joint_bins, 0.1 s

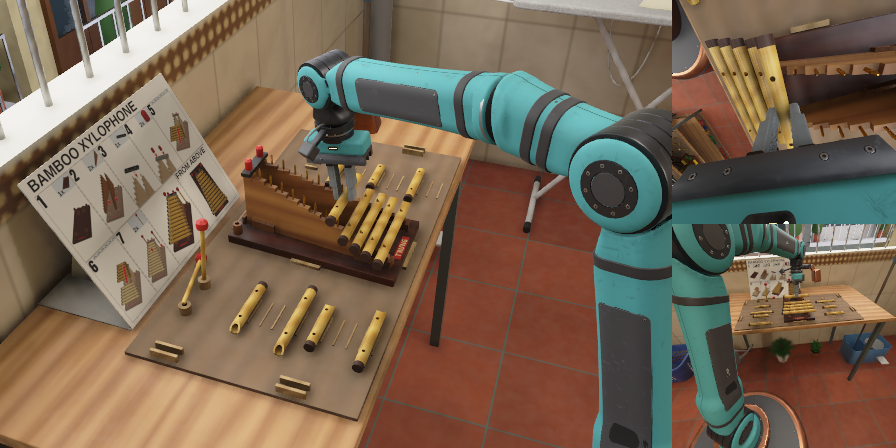R joints 42 11 93 -4 83 61, 555 -460 907, -14 3 -99, 97 -21 -14, 17. Camera 432 609 1646, 10 -79 -60, -99 -13 0

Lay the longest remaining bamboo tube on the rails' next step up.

128 127 129 128 126 128 0
